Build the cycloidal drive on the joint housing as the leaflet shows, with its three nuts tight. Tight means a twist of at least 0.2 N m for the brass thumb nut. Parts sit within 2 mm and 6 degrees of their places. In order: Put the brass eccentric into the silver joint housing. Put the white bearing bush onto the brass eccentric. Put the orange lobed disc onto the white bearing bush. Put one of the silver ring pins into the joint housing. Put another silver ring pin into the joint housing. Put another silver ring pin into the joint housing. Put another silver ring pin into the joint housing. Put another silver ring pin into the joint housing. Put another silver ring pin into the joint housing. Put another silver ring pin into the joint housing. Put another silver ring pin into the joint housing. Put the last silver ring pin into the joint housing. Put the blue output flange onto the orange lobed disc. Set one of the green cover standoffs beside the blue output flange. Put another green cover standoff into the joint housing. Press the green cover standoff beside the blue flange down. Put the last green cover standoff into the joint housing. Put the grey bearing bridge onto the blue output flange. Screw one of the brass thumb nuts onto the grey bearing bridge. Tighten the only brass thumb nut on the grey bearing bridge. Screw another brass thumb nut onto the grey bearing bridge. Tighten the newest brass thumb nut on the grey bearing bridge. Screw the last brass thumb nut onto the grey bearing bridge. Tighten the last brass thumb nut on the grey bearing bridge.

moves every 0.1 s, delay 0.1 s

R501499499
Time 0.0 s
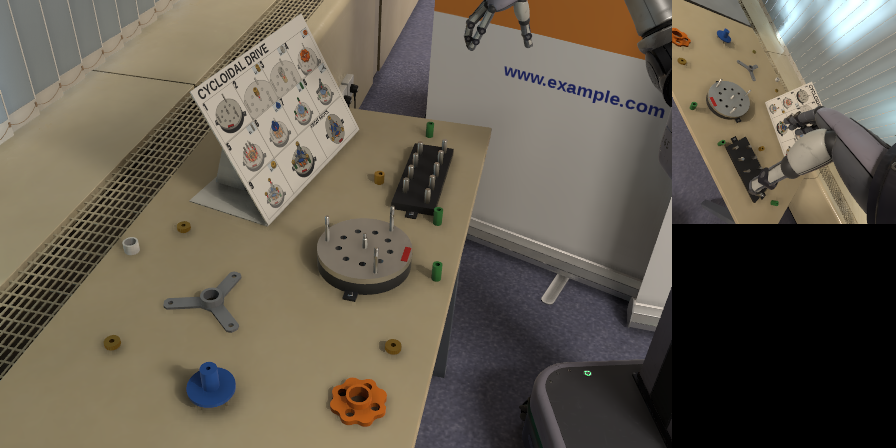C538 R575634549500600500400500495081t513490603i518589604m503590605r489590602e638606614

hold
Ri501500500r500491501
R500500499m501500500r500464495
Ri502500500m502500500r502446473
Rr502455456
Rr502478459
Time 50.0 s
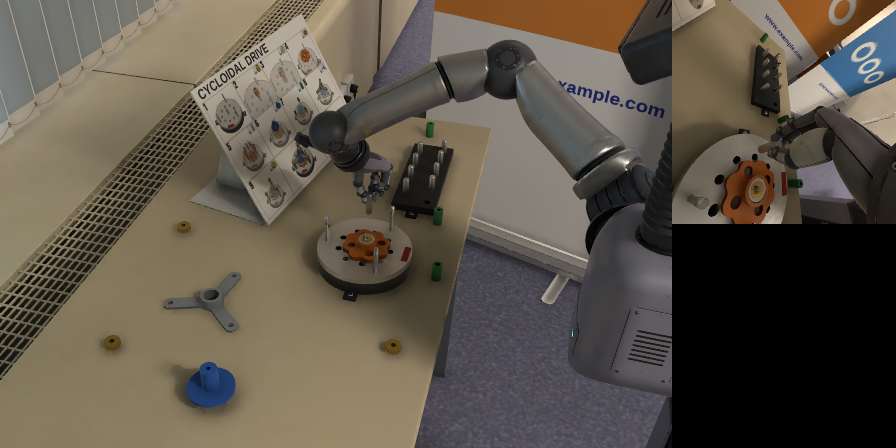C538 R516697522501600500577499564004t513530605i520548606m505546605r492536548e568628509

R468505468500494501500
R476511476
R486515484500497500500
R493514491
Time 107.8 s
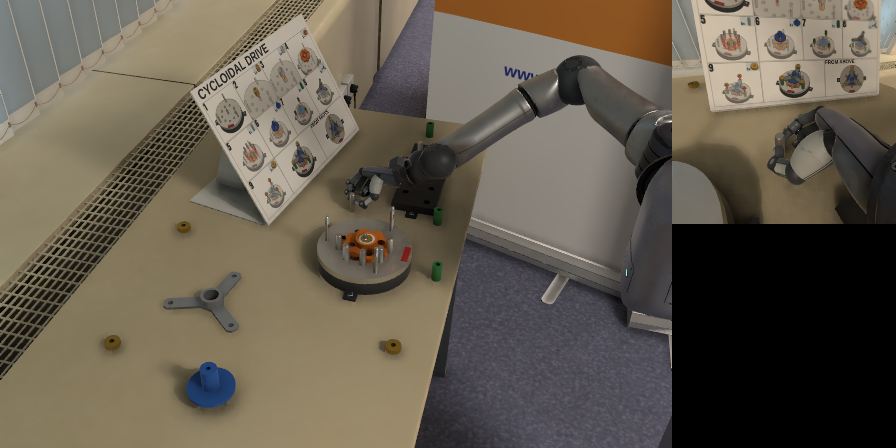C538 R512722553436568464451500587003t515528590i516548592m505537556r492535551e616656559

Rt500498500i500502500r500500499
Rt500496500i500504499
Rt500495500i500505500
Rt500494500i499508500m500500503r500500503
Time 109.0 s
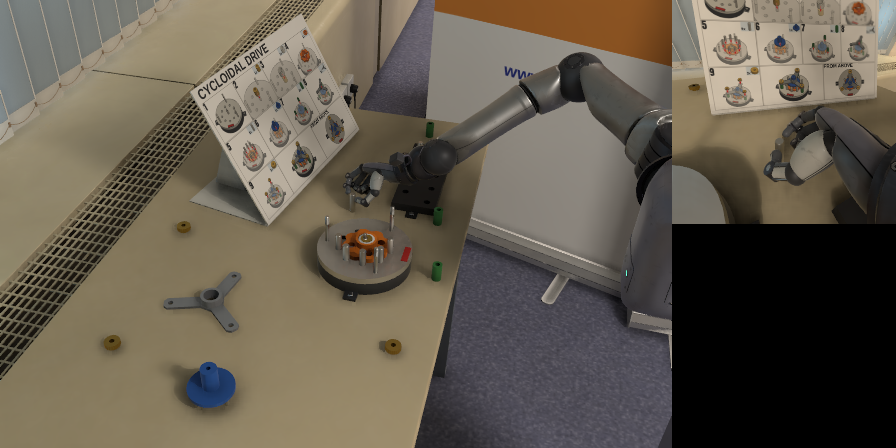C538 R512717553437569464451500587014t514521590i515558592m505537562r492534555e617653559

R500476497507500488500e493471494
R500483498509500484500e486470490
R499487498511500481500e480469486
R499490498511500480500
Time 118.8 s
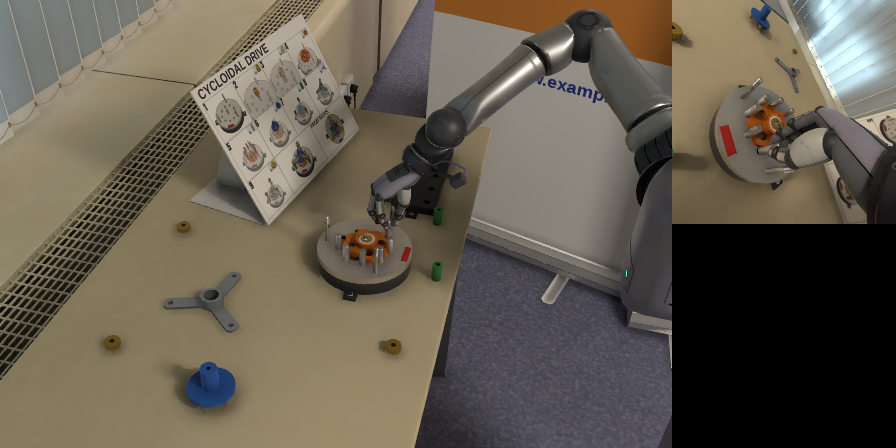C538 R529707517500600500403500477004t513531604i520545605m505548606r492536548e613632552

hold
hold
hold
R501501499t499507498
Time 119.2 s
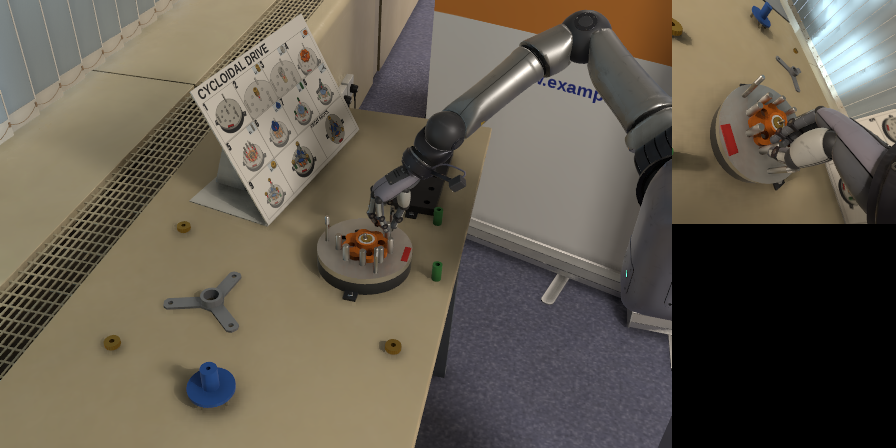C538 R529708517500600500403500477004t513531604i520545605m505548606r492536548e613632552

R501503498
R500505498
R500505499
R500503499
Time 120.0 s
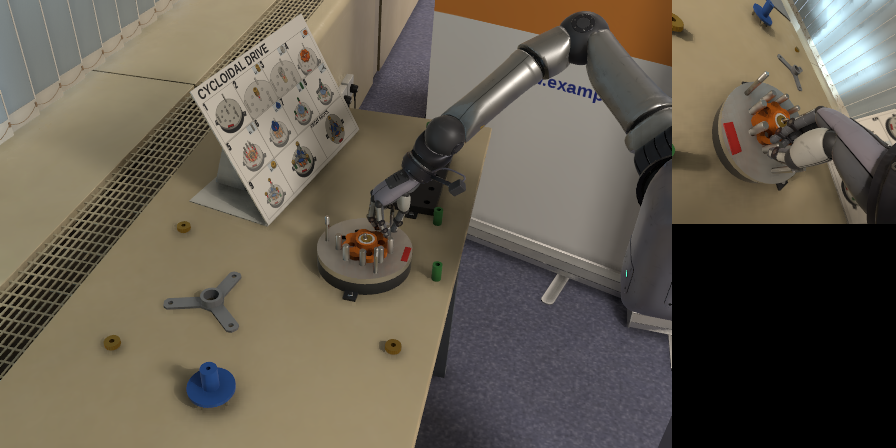C538 R529710517500600500403500477005t512529605i520545606m505549606r492536548e612633552

R500497499t500497500i500504500m500503500
R501489499t500496500i500505500m500504500
R501479500t500495500i500508500m500505500r500499503
R503471505500503500500t500497500m500503499r500499504
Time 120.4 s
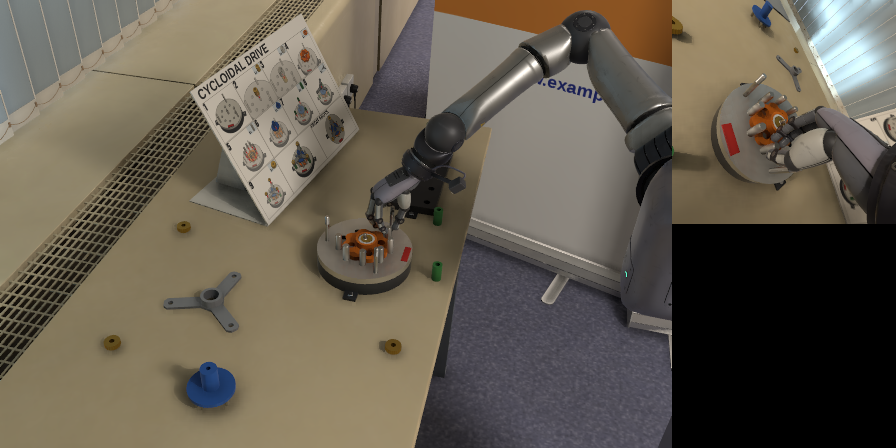C538 R529707517500600500403499477014t512525605i520550605m505553606r492535548e613632552

R507469512500507500500i500504500r500499505
R513474526500513500500t500497500i500504500m501503500r500499505
R518481539500519500500m501503500e534506512
R524490552501525499500e540514514
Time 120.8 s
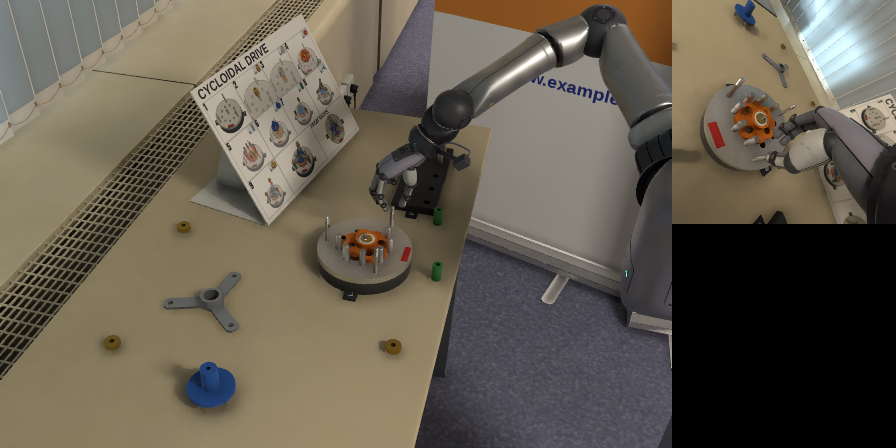C538 R533697526499600500400499491021t512522605i520556605m505556606r492534554e622631555

R528498560501529499500r500500501
R530504565501532499500
R530508567500533500500
R531511568500533500500
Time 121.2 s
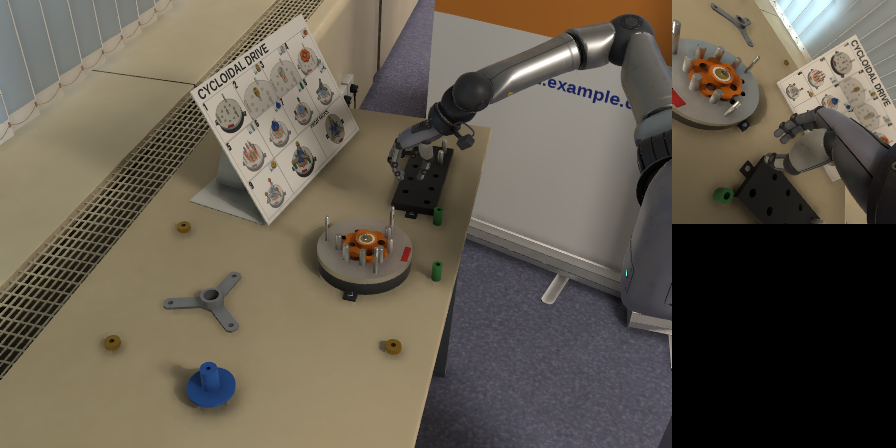C538 R543698548500600500404500528023t512521605i520557605m506557605r492534555e637640560

R531512568501533499500
R530512567501533499500
R530512566501532499500
R528513561501530499500
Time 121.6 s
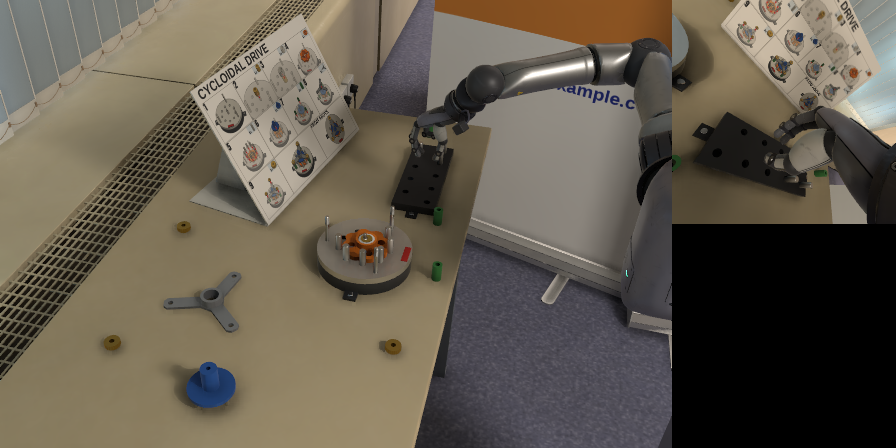C538 R553702573500600499423500564023t512521605i520557605m506557605r492534555e647652561

R525515554501526500500
R519519541501520500500
R513523529501514499500
R507524515501508499500
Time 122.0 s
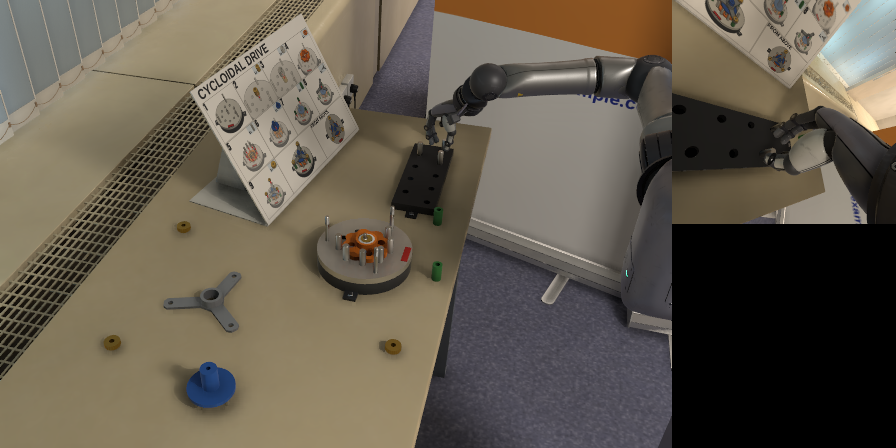C538 R561709589500600499443500582023t512521605i520557605m506557605r492534555e650657561

R503523506
R501515501
hold
hold
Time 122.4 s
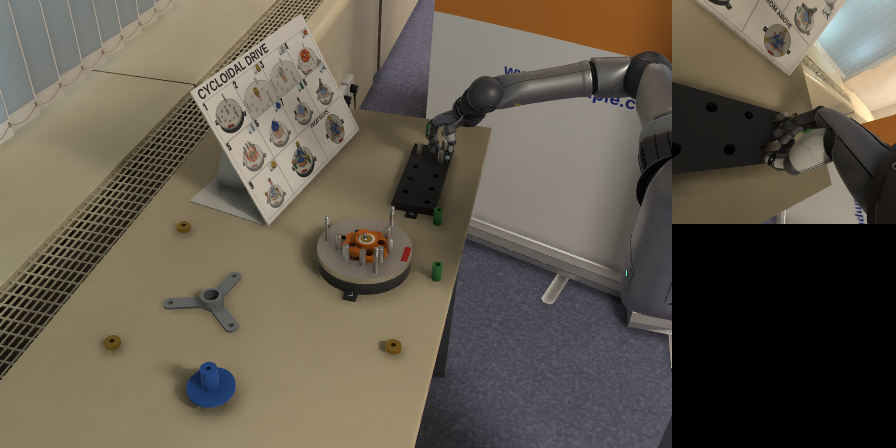C538 R562715591500600500445500584023t512521605i520557605m506557605r492534555e648656561

hold
R499500498
Rt500506500i500496500m500496500
Ri500495500m500495500
R500499498t500506500i500495500m500495500
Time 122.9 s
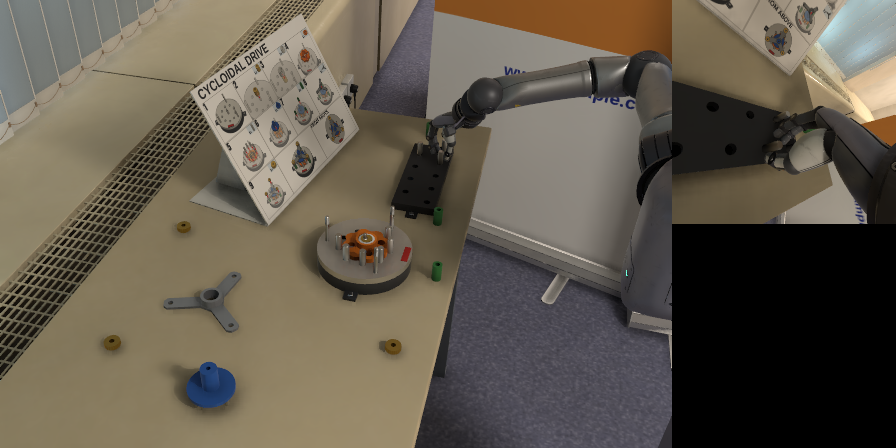C538 R562715591500600500445500584017t512525605i520554605m506555605r492534555e648655561

Rt500506500i500495500m500495500
Rt500506500i500495500m500495500
Rt500506500i500495500m500495500
Ri500494500m500494500
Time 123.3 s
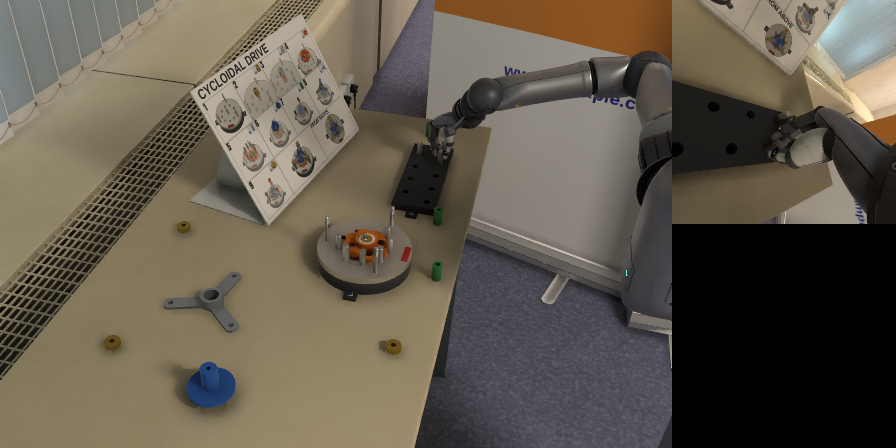C538 R562715590500600500445500584006t512530605i520549606m506550606r492534555e648655561

Rt501504499i500498499m500498499
Rt501508497i499497499m499497498r500500499
Rt501511496i499498498m499497497r500500497
hold
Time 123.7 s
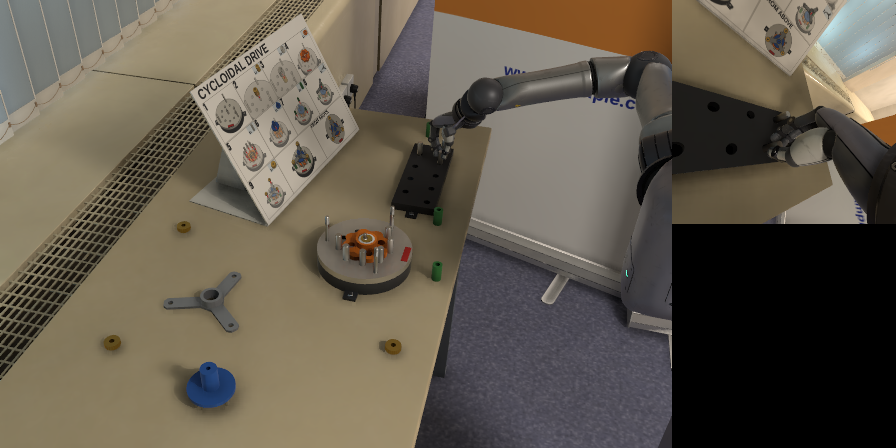C538 R562715590500600500445500584005t513531605i520548606m505549605r492534554e648655561

Rt501510497i499495498m500494498
R500498499r500500498
R500490499
R499482498
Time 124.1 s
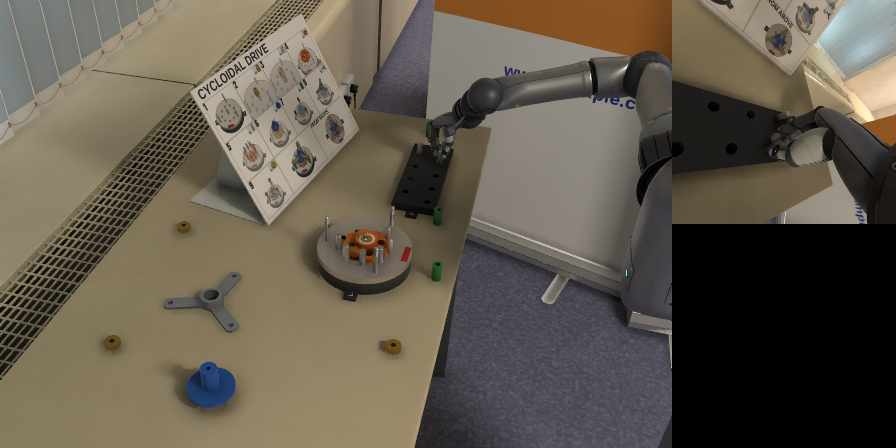C538 R562715590500600500445500584004t513532605i520548605m505549606r492534551e648656561

R497478493500499501500r500500498
R493478487500497500500
R486482476500494500500e493490502
R480485465500491500500t500509497r500501498e486483501
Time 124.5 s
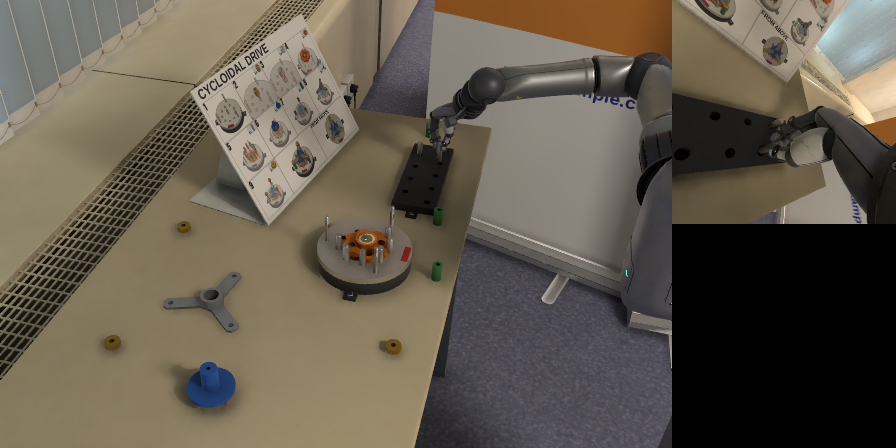C538 R559707587500600500442500582004t513532605i520548605m505549606r492534549e648655561

R474489454500488500500e481475500
R471489448500487500500e476470499
R469490445500486500500
R469491444500486500500
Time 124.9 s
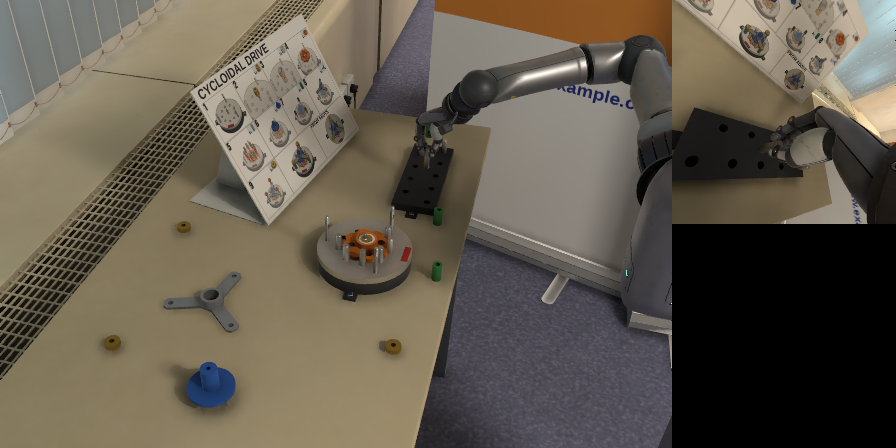C538 R550703569500600500431500572004t512532605i520548605m505549606r492535548e640645561

R468491444500485500500
R468491443499485500500
R468490444499485500500
R469491444499486500500
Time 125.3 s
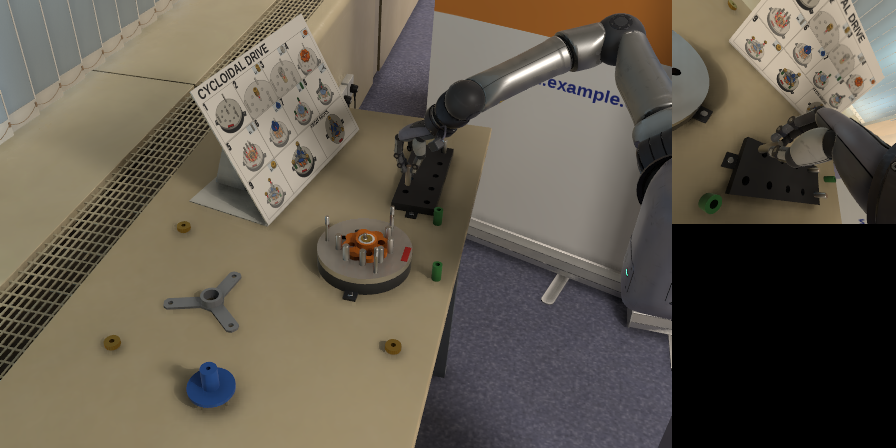C538 R538700550501600500419500558004t512532605i520548605m505549606r492535548e626634557

R470491445500486501500
R471493447500486501500
R474497453500488501500
R478503461499490500500
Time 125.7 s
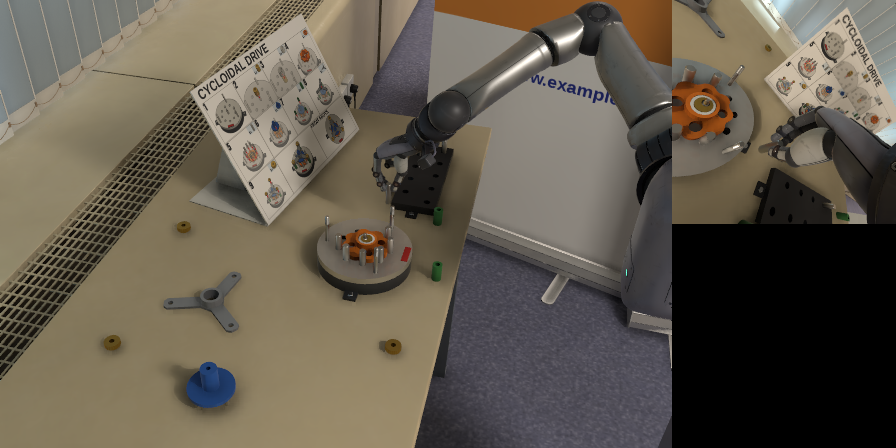C538 R527698531500600501410500544004t512532605i520548605m505549606r492535548e613628550

R485509472499493500500e478503491
R491513483500495500500
R497510491
R499505496
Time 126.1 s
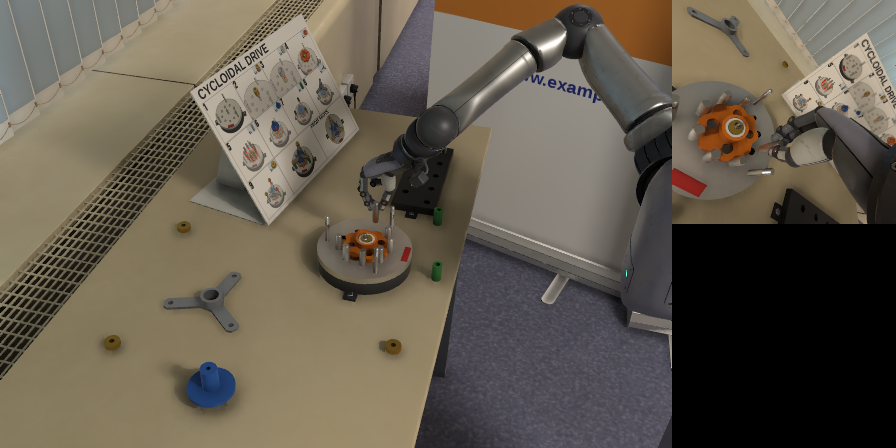C538 R523702524500600500407500537004t512532605i520548605m505549606r492535548e607629548

hold
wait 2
R501500500
R502502500
R502505500
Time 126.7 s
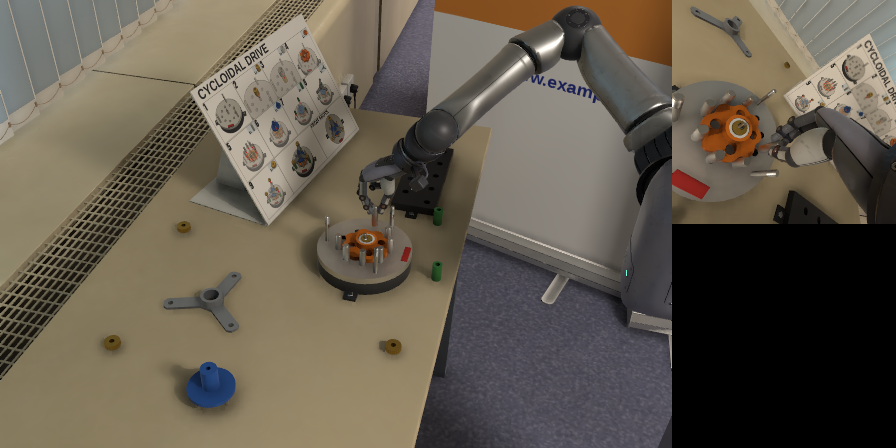C538 R523703523500600500407500537004t512532605i520548605m505549606r492535548e606629548

R501507499
R501507499
R500507499
R500506499
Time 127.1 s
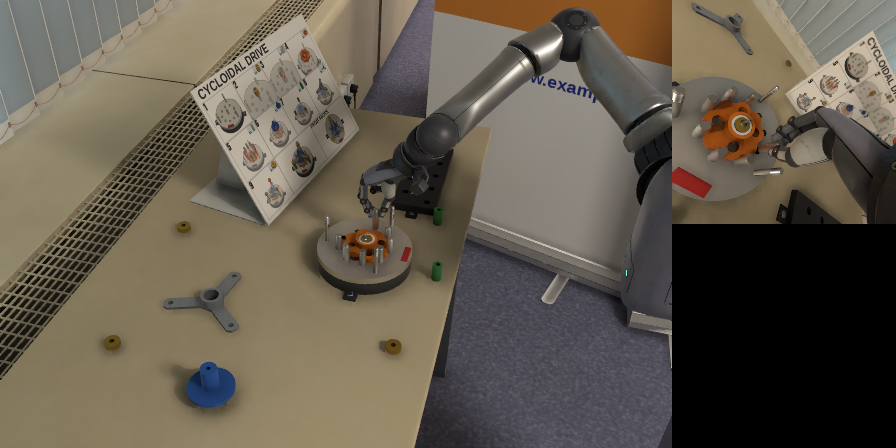C538 R523705524500600500407500537004t512532605i520548605m505549606r492535548e606630548

R500505499
R500504499
R501503499
hold
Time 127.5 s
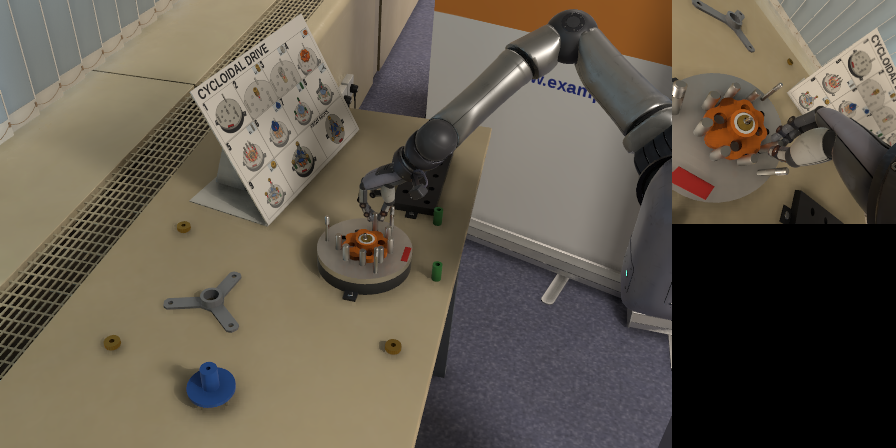C538 R523707524500600500407500537004t512532605i520548605m505549606r492535548e605631548

hold
R500500498
hold
R500499499
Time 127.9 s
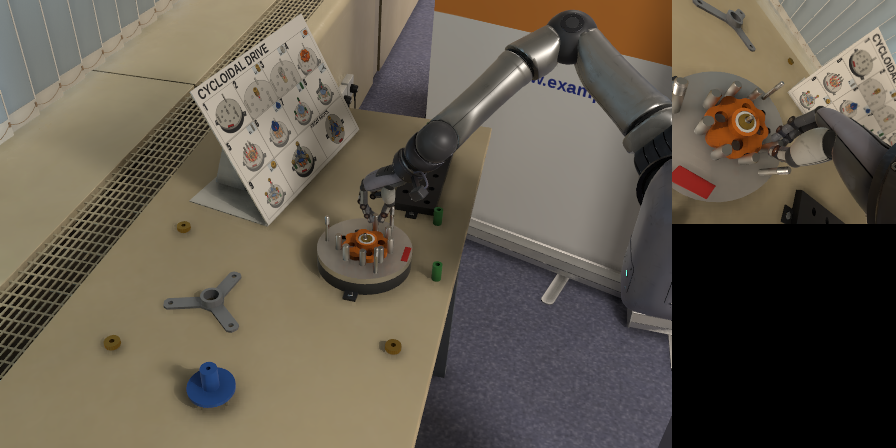C538 R523708523500600500407500537004t512532605i520548605m505549606r492535548e605631548

R500499499
R500501499
R500503499
R500504499
R501504499
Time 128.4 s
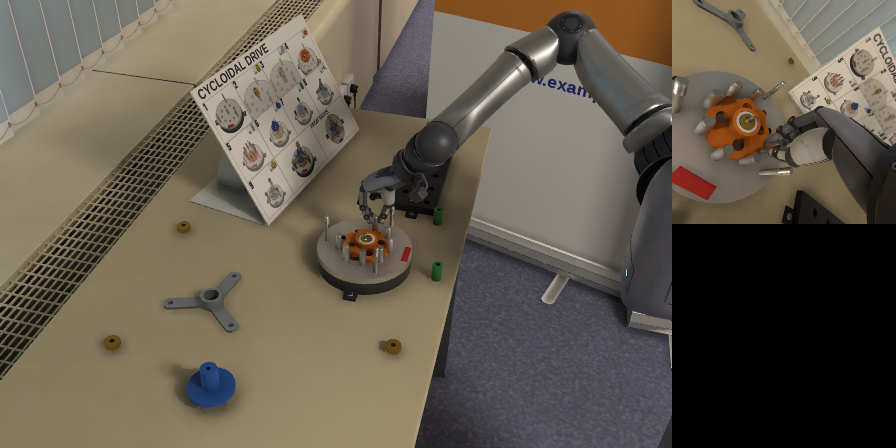C538 R523709523500600500407500537004t512532605i520548605m505549606r492535548e604631548

R501503499
Rt499507498i499497499m500496498r500501500
Rt500502499i500499499m500498499
R500497499t500499500i500501500m500501500r500499500
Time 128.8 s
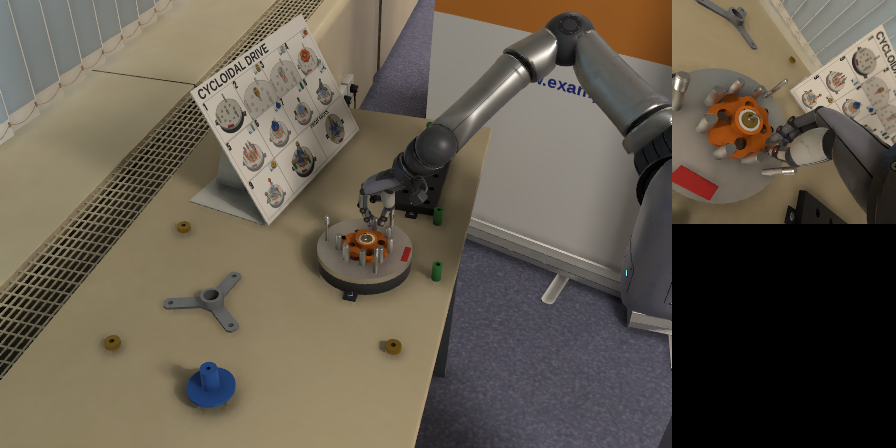C538 R523710524500600500407500537005t512531605i520548605m505549606r492536548e604632548

R500488499t500498500i500502500m500502500r500499500
R500478499t500497500i500504500m500504500
R501472499t500496500i500505500m500504500
R502471502500502500500t500494500i500505500m500505500r500499503
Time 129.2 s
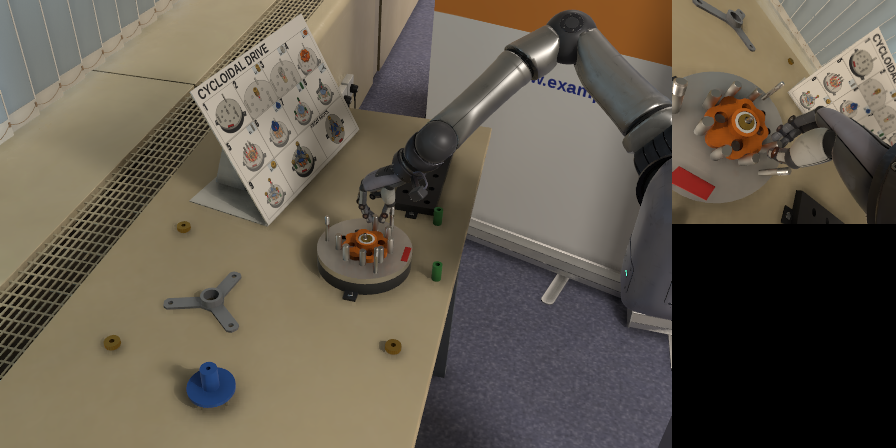C538 R523704524500600500407500537011t512528605i521551605m505552606r492535548e606629548

R505478511500505500500m500503499r500499505
R508486521500509500500r500500506
R513495533500513500500t500497499i499503500m500502499r500500505
R516500542500517500500m500502500
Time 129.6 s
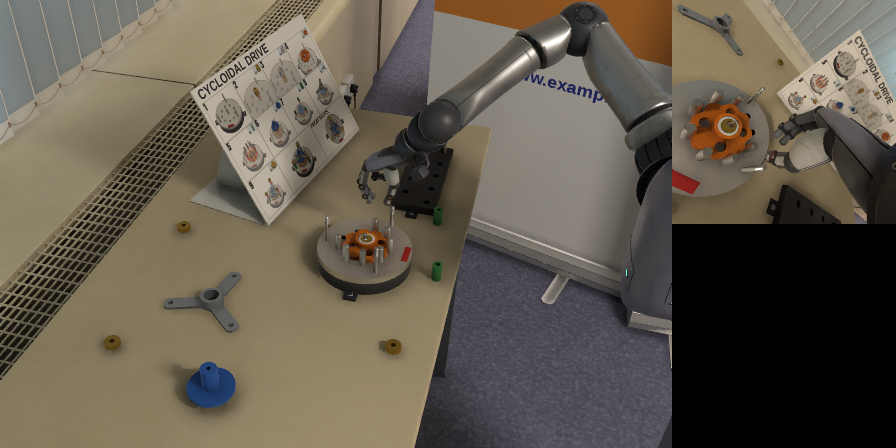C538 R525698529500600500410500544019t512524605i521555605m505555605r492534553e611627550

R519504549500520500500e522511514
R520506553501521500500e523513514
R521507556501522500500
R521507556501522500500
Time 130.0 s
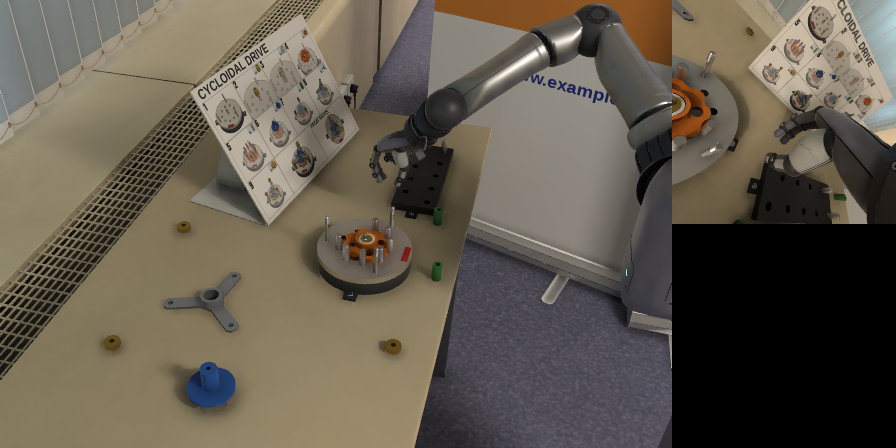C538 R532700547500600500423500564023t512522604i520557605m505557605r492534555e619631554

R521507556500523500500
R521507556500523500500
R521507556501523500500
R521506556501522500500
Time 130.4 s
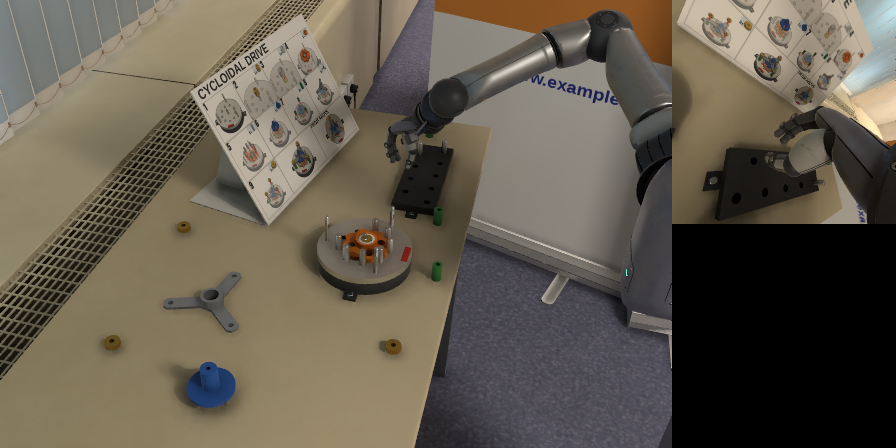C538 R539703567500600499444500583023t512522604i520557605m505557605r492534555e625635557

R521506556501522500500
R521506555500522500500
R520508550500520500500
R517509544500518500500
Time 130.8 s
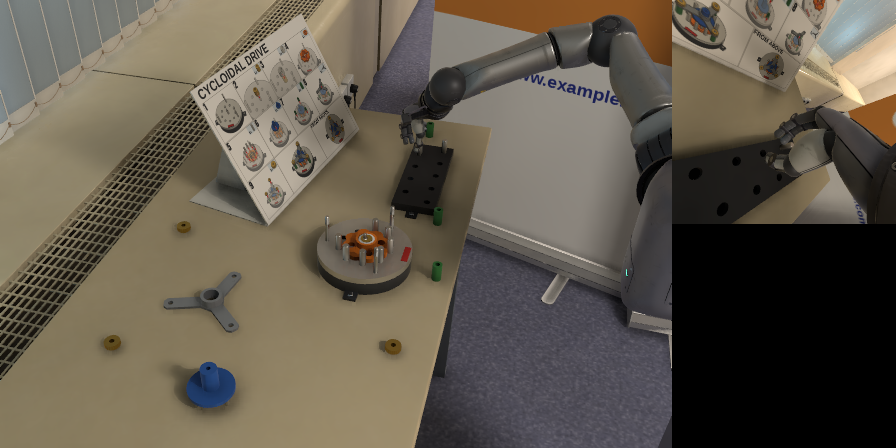C538 R547706588499600500469500595023t512522604i520557605m505557605r492534555e626638558

R512512533501514500500
R508515523501510499500
R505519512
R503519505
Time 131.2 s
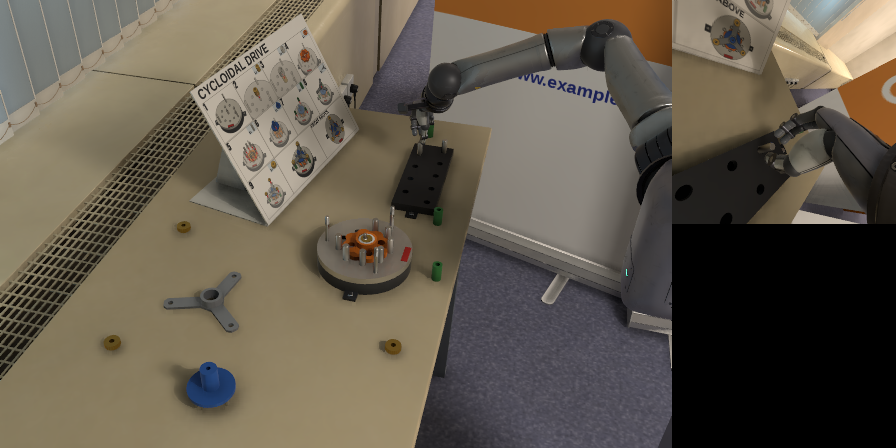C538 R551711600500600500486500599023t512522604i520557605m505557605r492534555e623640558

R501514500
hold
hold
hold
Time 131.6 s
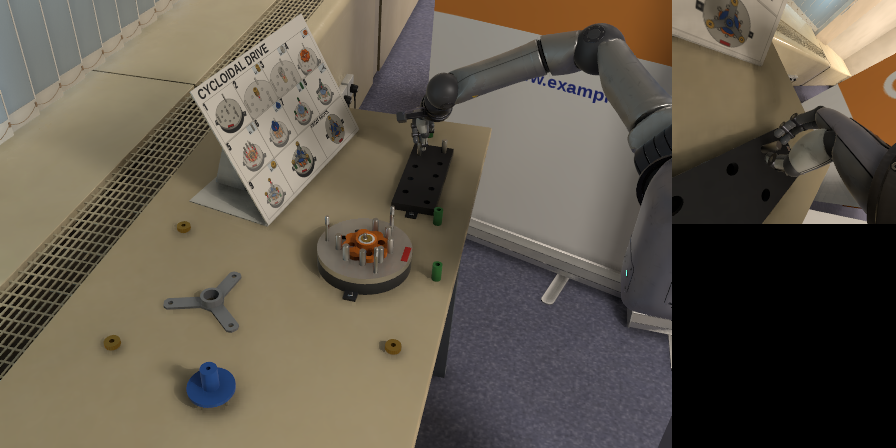C538 R551715600500600500486500599023t512522604i520557605m505557605r492534555e622641558

R500499498500500501500
Rt501503500i500497500m500496500
Rt501504500i500496500
Ri500496500m500495500
Rt500503500i500496500m500495500
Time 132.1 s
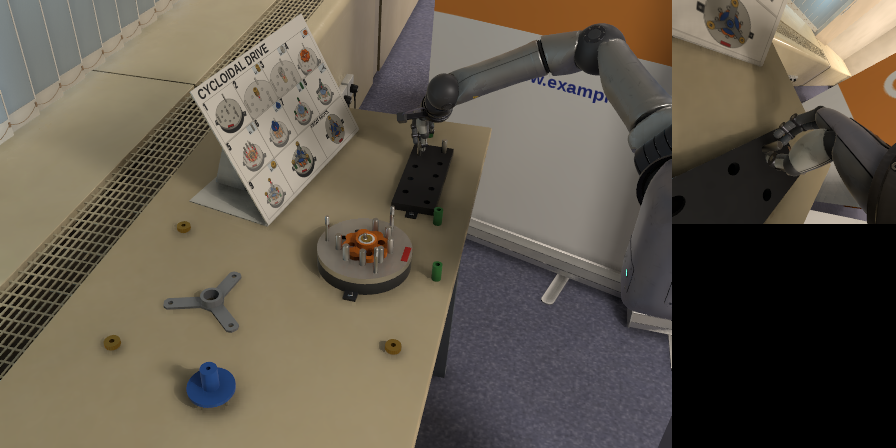C538 R551715600500600500486500599017t513524604i520554605m505554605r492534555e623641558

Rt500503500i500496500m500495500
Ri500496500m500495500
Rt500503500i500495500m500495500
Rt500503500i500495500m500495500
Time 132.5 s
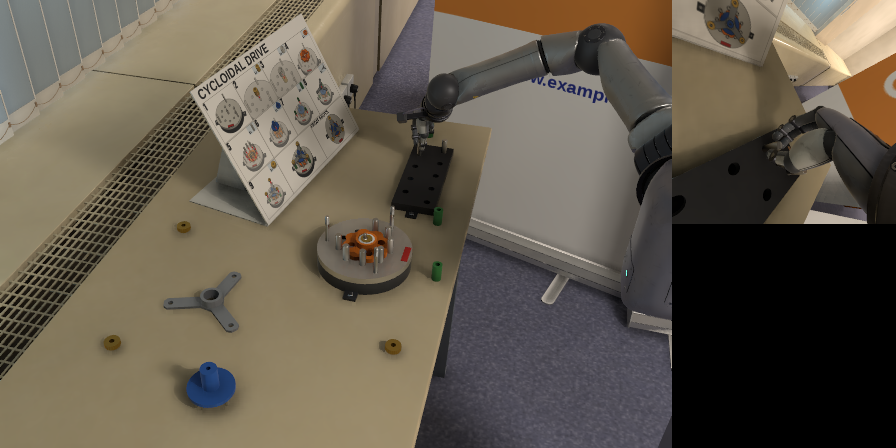C538 R551715600500600500486500599009t513527604i520550605m505548605r492534555e623641558

Rt500499500i500495500m500499500
Rm500501500
R501498499t500504499i500499499m500498499
R501490498t501509498i499499499m500496498r500500498
